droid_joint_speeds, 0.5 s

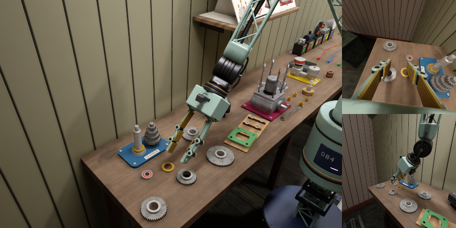R joints 35 33 125 124 26 26, 748 -360 1028, 66 -2 -75, -2 -100 1, 61. Torso joints 156. Base. Camera 1248 126 1680, -56 -60 -57, -73 68 1

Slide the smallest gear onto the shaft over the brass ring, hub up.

[-0.08, 0.14, 0.13, 0.50, 0.16, -0.48, 0.65, 0.000, 0.000, 0.000, 0.000]
